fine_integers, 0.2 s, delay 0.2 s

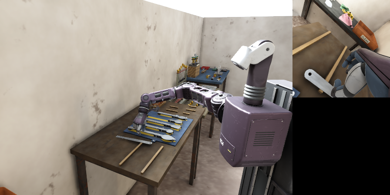R 421 -397 897, -2 6 -100, 49 87 4, 20, tips 14 17 91, 14 62 91, 6 37 62, -8 33 56, -18 33 50. Base. Camera 474 619 1462, -7 -94 -32, -100 7 1
42149,-39743,89740,-7829,-30080,-820,1980,1352,1710,9071,1374,6205,9116,559,3694,6245,-837,3336,5572,-1831,3273,4969,0,0,0

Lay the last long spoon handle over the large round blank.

46087,-43016,85582,-7921,-29898,-1152,1993,1341,1701,8999,1371,6210,9111,561,3699,6216,-839,3338,5497,-1817,3277,4968,0,-1,0
